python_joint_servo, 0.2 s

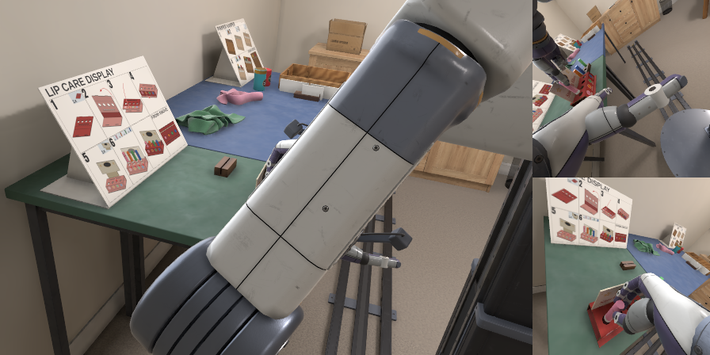R joints 15 42 -75 129 -19 -100 118, 351 -165 913, 22 10 -97, 75 -66 10, 9, tips 15 35 124, 24 61 125, 5 57 125, -10 43 56, -22 42 51. L joints 30 39 -105 121 2 -44 34, 179 9 835, -4 -2 -100, -29 96 -1, 96, tips 123 -21 42, 27 -144 97, 4 -153 102, -18 -145 97, -39 -123 85. Torso joints 857. Base. Camera 113 626 1350, 28 -84 -46, -93 -36 10
right.servo_j([0.264, 0.740, -1.303, 2.247, -0.325, -1.750, 2.067])
right.gripper.move(0.009)
right.move_thumb(0.015, 0.035, 0.124)
right.move_index(0.024, 0.061, 0.125)
right.move_middle(0.005, 0.057, 0.125)
right.move_ring(-0.010, 0.043, 0.056)
right.move_little(-0.022, 0.042, 0.051)
left.servo_j([0.523, 0.678, -1.825, 2.111, 0.043, -0.763, 0.598])
left.gripper.move(0.096)
left.move_thumb(0.123, -0.021, 0.042)
left.move_index(0.027, -0.144, 0.097)
left.move_middle(0.004, -0.153, 0.102)
left.move_ring(-0.018, -0.145, 0.097)
left.move_little(-0.039, -0.123, 0.085)
torso.move(0.857)
base.move(0.000, 0.000, 0.000)

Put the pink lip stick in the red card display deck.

right.servo_j([0.260, 0.730, -1.303, 2.234, -0.330, -1.752, 2.074])
right.gripper.move(0.000)
right.move_thumb(0.017, 0.058, 0.115)
right.move_index(0.022, 0.049, 0.121)
right.move_middle(0.005, 0.046, 0.119)
right.move_little(-0.022, 0.042, 0.050)
left.servo_j([0.524, 0.678, -1.826, 2.111, 0.044, -0.761, 0.598])
left.move_thumb(0.123, -0.021, 0.043)
left.move_middle(0.004, -0.153, 0.101)
left.move_ring(-0.019, -0.146, 0.097)
